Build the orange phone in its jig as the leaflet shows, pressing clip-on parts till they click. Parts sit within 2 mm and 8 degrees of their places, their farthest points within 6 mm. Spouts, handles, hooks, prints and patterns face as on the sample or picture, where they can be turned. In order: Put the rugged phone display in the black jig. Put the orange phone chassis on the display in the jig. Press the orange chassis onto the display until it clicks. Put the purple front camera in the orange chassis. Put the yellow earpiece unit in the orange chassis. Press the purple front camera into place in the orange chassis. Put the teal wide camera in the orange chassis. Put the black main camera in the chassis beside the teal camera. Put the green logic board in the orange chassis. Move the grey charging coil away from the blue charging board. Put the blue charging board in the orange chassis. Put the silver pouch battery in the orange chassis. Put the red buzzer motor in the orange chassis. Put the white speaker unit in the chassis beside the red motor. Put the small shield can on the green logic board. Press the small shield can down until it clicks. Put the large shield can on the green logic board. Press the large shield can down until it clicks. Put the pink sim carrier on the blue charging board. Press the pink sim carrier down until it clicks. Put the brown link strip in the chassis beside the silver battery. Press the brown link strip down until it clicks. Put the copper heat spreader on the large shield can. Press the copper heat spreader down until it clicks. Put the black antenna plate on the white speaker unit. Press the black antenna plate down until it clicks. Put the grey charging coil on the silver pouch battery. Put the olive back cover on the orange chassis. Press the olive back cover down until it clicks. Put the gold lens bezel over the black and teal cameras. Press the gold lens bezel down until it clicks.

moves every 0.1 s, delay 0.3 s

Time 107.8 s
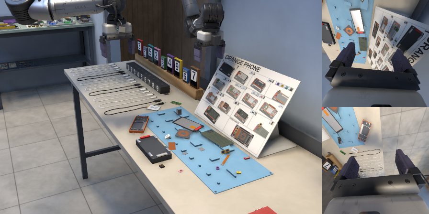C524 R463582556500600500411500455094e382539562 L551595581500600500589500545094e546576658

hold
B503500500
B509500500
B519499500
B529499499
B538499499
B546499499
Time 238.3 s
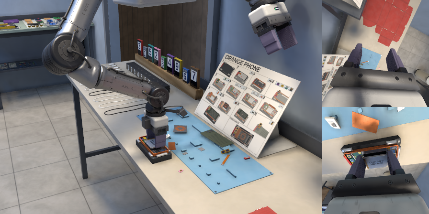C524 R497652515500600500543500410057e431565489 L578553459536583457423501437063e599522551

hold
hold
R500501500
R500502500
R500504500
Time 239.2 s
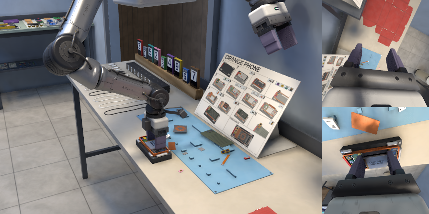C524 R497654515500600500543500410057e432565490 L578553459536583457423501437063e599522551

hold
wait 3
R500499500501500501500
R500499500502500502500
R500500500501500502500
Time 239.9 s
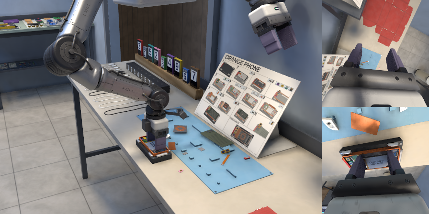C524 R497654515500600500543500410057e432566490 L578553459536583457423501437063e599522551

R500501500500500501504
hold
hold
hold
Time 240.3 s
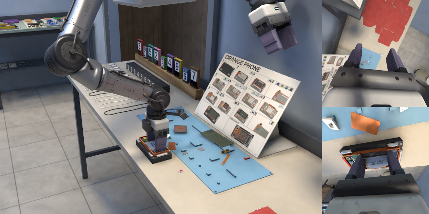C524 R497654515498600501543502410058e433566490 L578553459536583457423501437063e599522551

R499499500
R499497500
R500495500500500499500
R500491500499500499500
R500489500499500499500
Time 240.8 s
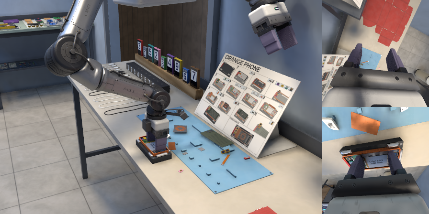C524 R497654515498600501543502410061e432565490 L578553459536583457423501437063e599522551

R500491500
R501495500500500499500
hold
hold
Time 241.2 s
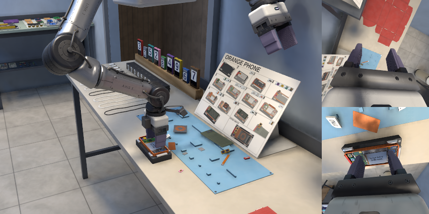C524 R497650515499600500543501410061e431564489 L578553459536583457423501437063e599522551

R499500500
hold
hold
hold
R505500500
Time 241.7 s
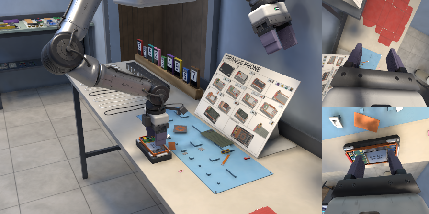C524 R497650515500600500543500410061e430564489 L578553459536583457423501437063e599522551

R512499499500501500460
R528497496500501500460
R542497494500502500460e534509497
R554497493500502500464
R559498493500502500500
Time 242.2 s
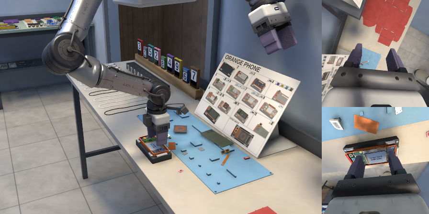C524 R502649514500600500542500409055e434565489 L577553459536583457423501437063e599522551

R560499493500502500500
R560499493499502500500
R560500493499502500500
R560501493500502499500
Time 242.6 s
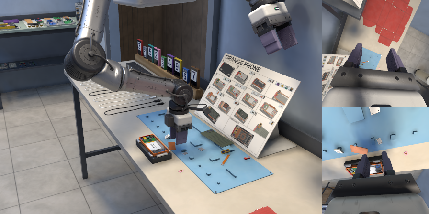C524 R526648510500600501539501408019e454570488 L578553459536583457423501437063e599522551

R560503493500503499500
R559506493500503500500
R558507493500502500500
R554507493500502500500
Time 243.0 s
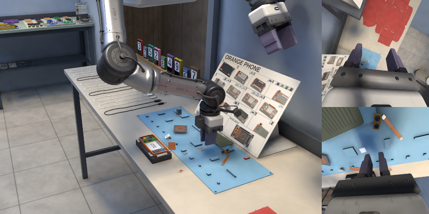C524 R548649507500600500537500407019e477572493 L578553459536583457423501437063e599522551

R544506495
R533504496499501499500
R519503497499501499500
R509502498
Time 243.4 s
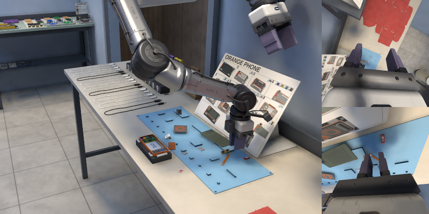C524 R574652503499600501533501406019e501570503 L578553459536583457423501437063e599522551

R503501499
hold
hold
hold
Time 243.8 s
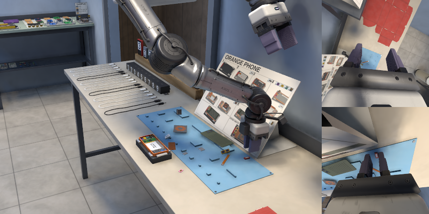C524 R580653503500600500533500405019e507569507 L578553459536583457423501437063e599522551

R498504500
R496509499
R495513498
R495515497500499500500
R497513498
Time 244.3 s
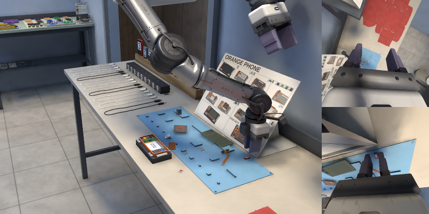C524 R579654502500600500533500405019e507569508 L578553459536583457423501437063e599522551

R498509499
R499505500
R500503500
hold
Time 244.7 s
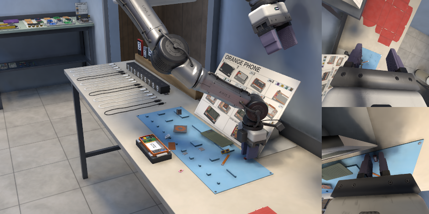C524 R577660501500600500533500406019e509570511 L578553459536583457423501437063e599522551

R500501500
hold
R500500500500500500489
hold
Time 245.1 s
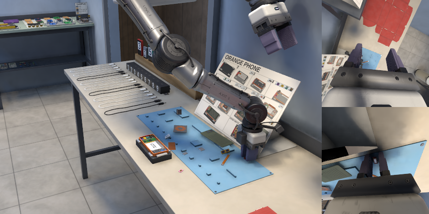C524 R577661501500600500533500406019e509570511 L578553459536583457423501437063e599522551

hold
hold
hold
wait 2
R500500500500500500497
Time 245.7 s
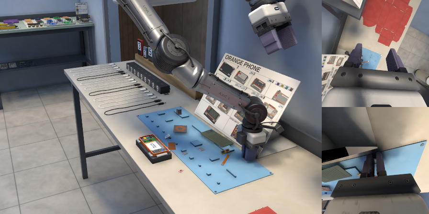C524 R577661501500600500533500406008e509570511 L578553459536583457423501437063e599522551

hold
hold
R500498500
R499495500
R496489500500503500500
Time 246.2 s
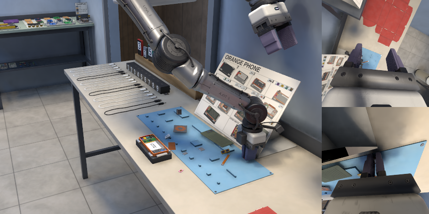C524 R577661501500600500533500406008e509570511 L578553459536583457423501437063e599522551

R489485499500506500500e479500478
R473482498500513500500
R458482498500521501500
R446484498500527501500
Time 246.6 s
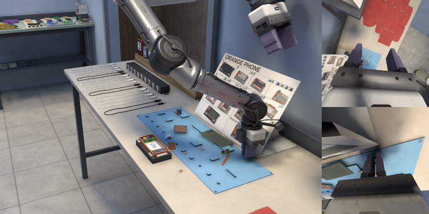C524 R576657502500600500529500404008e504571506 L578553459536583457423501437063e599522551

R442487499500530500500
R440491498500531500500
R440496498501531500500
R440499498501531500500
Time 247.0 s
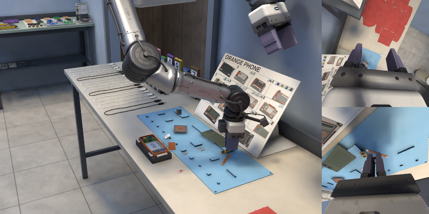C524 R555649501500600499494499400008e479574495 L578553459536583457423501437063e599522551

R440501498500531500500
R440501498500530500500e443496501
R441501498500530500500e444492502
R443501498500530500500
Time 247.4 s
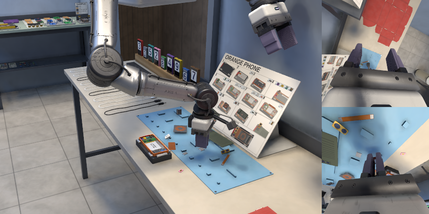C524 R530648501500600500451500413008e453575495 L578553459536583457423501437063e599522551

R447502499500528500500
R457503499500522500500
R467505498500517500500
R481506499500510501500
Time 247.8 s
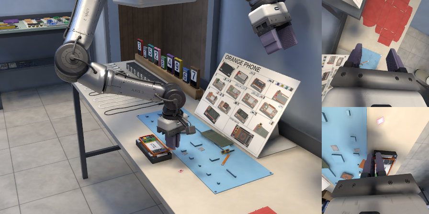C524 R503649501500600500416500445008e430571497 L578553459536583457423501437063e599522551

R491507500500505501500
R498507500
R499505500
R500503500
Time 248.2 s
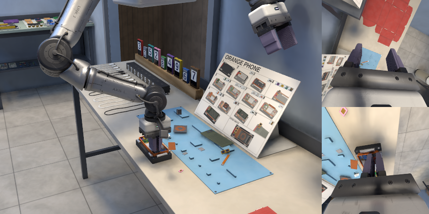C524 R496651501500600500410499457008e422569500 L578553459536583457423501437063e599522551

hold
hold
hold
hold
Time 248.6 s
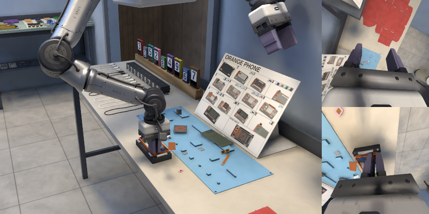C524 R496652501499600500410499457008e422570500 L578553459536583457423501437063e599522551

R500501500
R500502500
R500503500
R500503500
R500503500
hold
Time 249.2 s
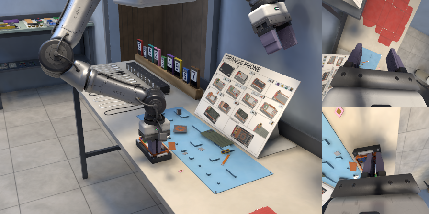C524 R496653501499600500410499457008e423570500 L578553459536583457423501437063e599522551

hold
hold
hold
hold
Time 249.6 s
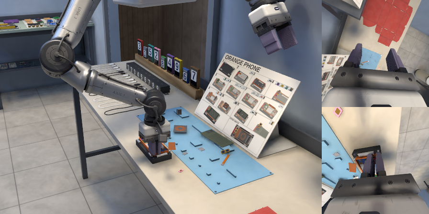C524 R496654501499600500410499457008e423571501 L578553459536583457423501437063e599522551

hold
R500500500501500500500
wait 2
R499500500500500501504
hold
R500500500500500500500
hold
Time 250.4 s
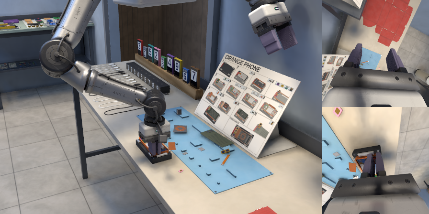C524 R495654501499600500410499457008e423571501 L578553459536583457423501437063e599522551

hold
hold
R500499500
R500497500
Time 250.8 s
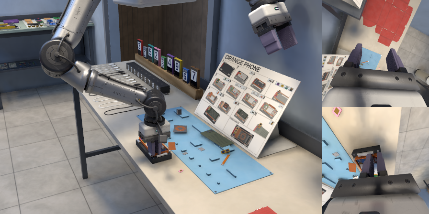C524 R495654501499600500410499457012e423571501 L578553459536583457423501437063e599522551

R500495500
R500491500500500499500
R500489500
R500491500
R501495500
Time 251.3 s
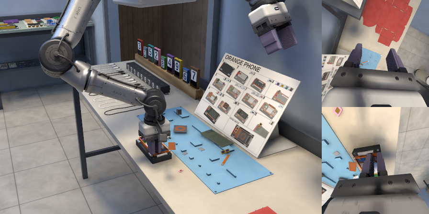C524 R495652501499600500410499457012e422570500 L578553459536583457423501437063e599522551

hold
hold
hold
R500500502500503500500
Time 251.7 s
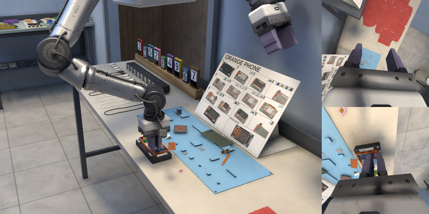C524 R496649501500600500410500457012e421569499 L578553459536583457423501437063e599522551

R501499505501506500515
R502498511504514501500
R504498517507522502500
R505499521508528502500e501509512
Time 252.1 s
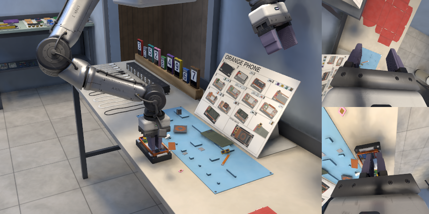C524 R496649503500600502407500463012e421569500 L578553459536583457423501437063e599522551

R506500523509531501500e499510514
R505500524509532500500e496510518
R505500524509533499500
R506500524509533498500
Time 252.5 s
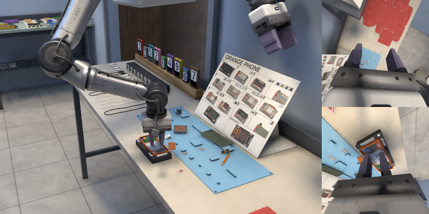C524 R498648511501599514400501505027e421573505 L578553459536583457423501437063e599522551

R506500523509532496500
R506501524508532495500
R505502524508532495500
R506505524507532494500
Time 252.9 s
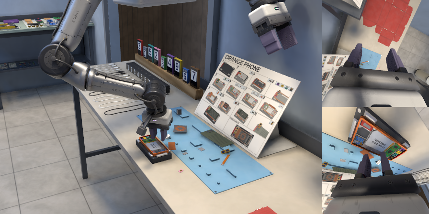C524 R501648520513597523411501545027e418577515 L578553459536583457423501437063e599522551

R506509523506532493500
R505511523505531492500e488506546
R505510521504529492500e491504548
R504508517503524494500e494503545
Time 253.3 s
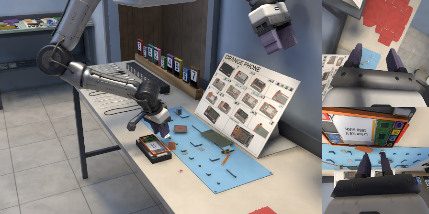C524 R504651531535591521447501585027e413580532 L578553459536583457423501437063e599522551

R503507514501519495500e497502537
R502504508500511497500e499501524
R501502504500505498500
hold
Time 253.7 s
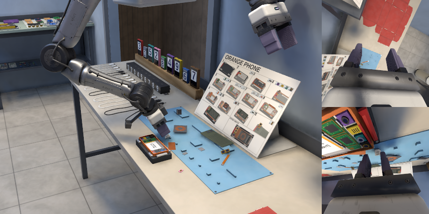C524 R505654538547588511475501597027e410582550 L578553459536583457423501437063e599522551

hold
hold
hold
hold
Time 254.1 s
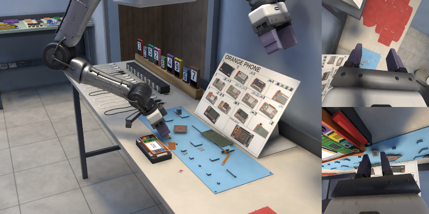C524 R506655539549587509479501598027e411582553 L578553459536583457423501437063e599522551

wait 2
R502501500
R504503501
R506506502
R507507502500499499500
R507506501
R504505501
R502504501
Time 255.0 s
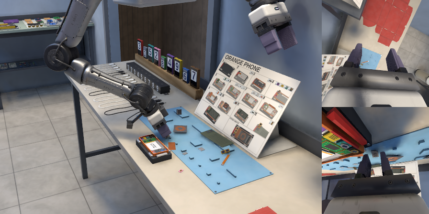C524 R508657539549586509479501598027e413583554 L578553459536583457423501437063e599522551

R501503501
hold
R501500500
R500500500500500500487
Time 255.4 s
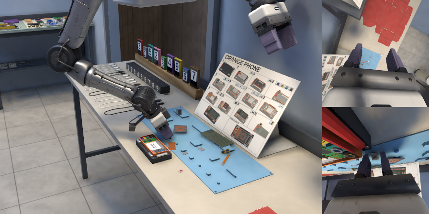C524 R509658540550586510478501598027e415584554 L578553459536583457423501437063e599522551

hold
R500500500
hold
hold
hold
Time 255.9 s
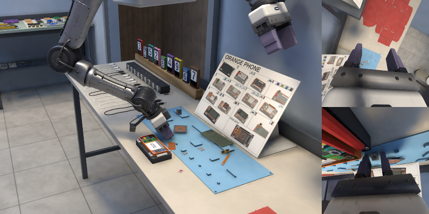C524 R509659540550586510478502598022e415584554 L578553459536583457423501437063e599522551

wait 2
R500498500
R500496499
R499492498500498501500
R498487496500494502500
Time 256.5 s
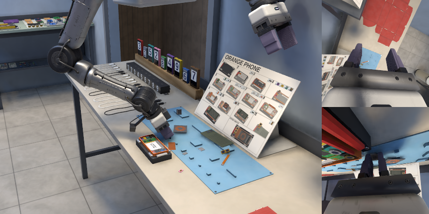C524 R510658540550586510478502598016e415584554 L578553459536583457423501437063e599522551

R497484490499486504500
R496484485497478506500e500496453
R495486480496471507500
R494489479496468508500
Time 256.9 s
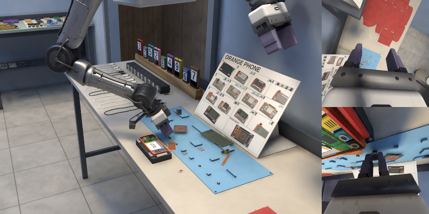C524 R508653537544588515465501594016e413583548 L578554459536583457423501437063e599522551

R493493478495468508500
R493496479493468507500
R493499479493468506500
R493500478492468505500
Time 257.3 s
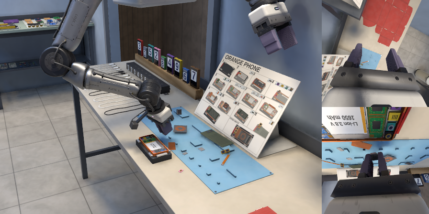C524 R506649529527593524431501572016e416581526 L578553459536583457423501437063e599522551

R494500478491468504500
R493500479491468503500
R493500479491468502500
R493500478491468501500
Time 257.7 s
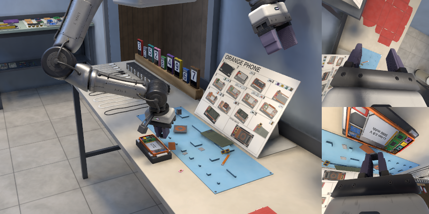C524 R502648519506598519404501527016e421578513 L578553459536583457423501437063e599522551

R494500479491469500500e504488480
R494501481491471499500e502488482
R495503484493476498500
R496505489495482498500
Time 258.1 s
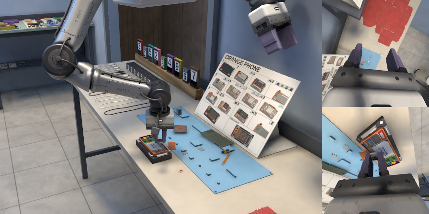C524 R499648510499600507402500480016e424573504 L578553459536583457423501437063e599522551

R498506494497489499500
R499507497499495500500
R500506499
R500504500
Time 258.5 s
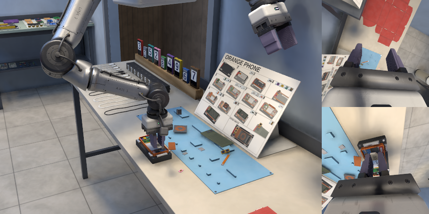C524 R498650506500600500409500459016e423571500 L578553459536583457423501437063e599522551

hold
R500501500
hold
hold
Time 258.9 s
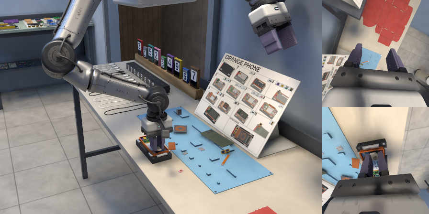C524 R498652506500600500410500457016e424571500 L578553459536583457423501437063e599522551

hold
R500501500
R500502500
R500504500
R500504501
R500503501
R500501500
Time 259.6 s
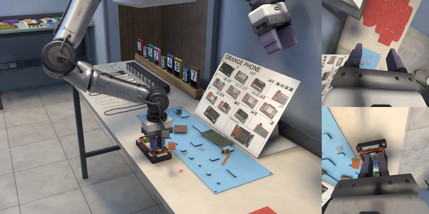C524 R498653505500600500409500458016e424571501 L578553459536583457423501437063e599522551

hold
hold
hold
hold
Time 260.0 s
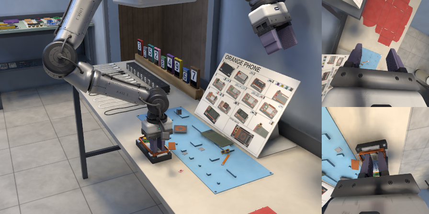C524 R498654506500600500409500458016e425572501 L578553459536583457423501437063e599522551

hold
hold
R500500500500500499500
hold
R500500500501500500504
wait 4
